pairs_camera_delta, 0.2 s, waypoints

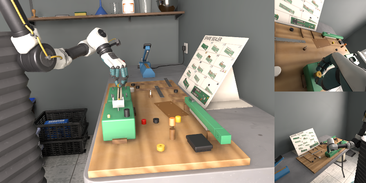R -77 -36 984, 5 96 27, 74 15 -65, 13, tips 14 32 125, 24 61 124, 5 60 125, -10 41 56, -22 41 51. Base. Camera 315, -5 -96 -27

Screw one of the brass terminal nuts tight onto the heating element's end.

position x=+0 y=+1 z=-1 rotation rx=-1.6 ry=-25.1 rz=-6.6 grip=+8 thumb thumb_x=+2 thumb_y=-5 thumb_z=+0 index index_x=+0 index_y=+6 index_z=+1 middle middle_x=+0 middle_y=+6 middle_z=+0 ring ring_x=+0 ring_y=-1 ring_z=+2 little little_x=+1 little_y=-1 little_z=+3 | base forward=+0 left=+0 turn_left=+0.0
